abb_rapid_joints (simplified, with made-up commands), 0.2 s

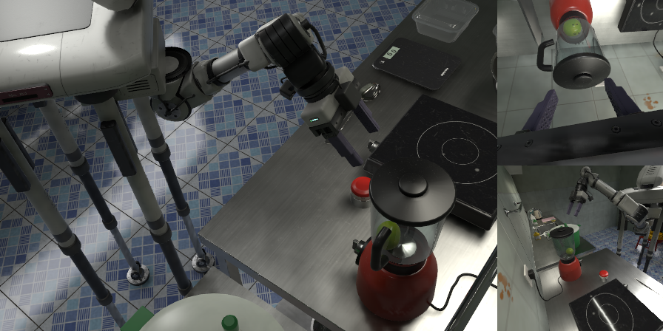R joints 15 122 62 69 99 106 128, 609 -467 450, 50 -32 -81, 54 84 0, 72. Torso joints 628. Camera 433 -1095 1167, -2 65 -76, 99 -10 -12
MoveAbsJ [15.0,122.1,61.7,68.9,99.3,105.7,127.8], v10, fine, tool0;
g_MoveTo 71.8;
Set_torso [628.5];

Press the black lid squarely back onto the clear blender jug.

Stop;
